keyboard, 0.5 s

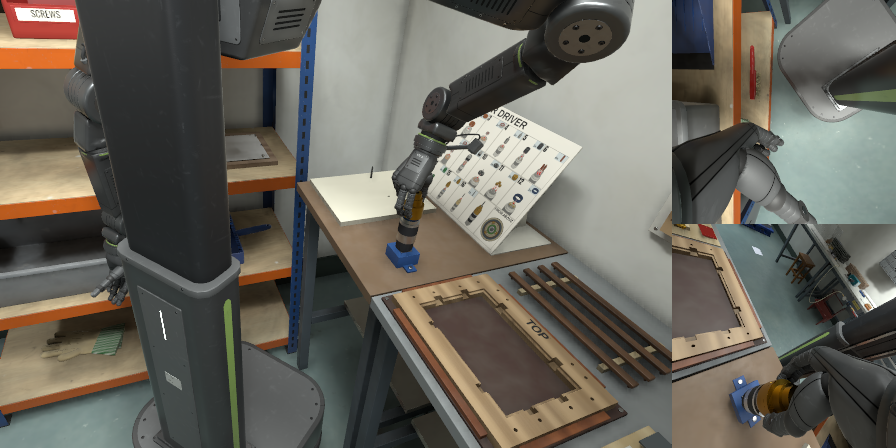R 201 434 747, 13 97 20, -67 24 -71, 37, tips 12 12 105, 20 62 105, 6 62 105, -9 36 47, -18 35 43. L -480 750 744, -36 58 -73, -12 -81 -58, 81, tips 13 10 103, 18 -89 104, 3 -90 105, -11 -90 102, -24 -88 86. Base. Camera 1375, 5 55 83, 100 -9 0

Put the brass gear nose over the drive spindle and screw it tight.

R> a1 w2 x15 thumb 1 0 -1
